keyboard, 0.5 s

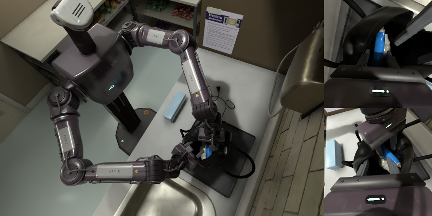R 58 838 204, 56 63 53, 69 -1 -72, 53. L 130 883 220, 4 97 -24, -97 9 21, 50. Base. Camera 1907, -11 89 45, 99 12 0

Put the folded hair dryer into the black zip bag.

L> x7
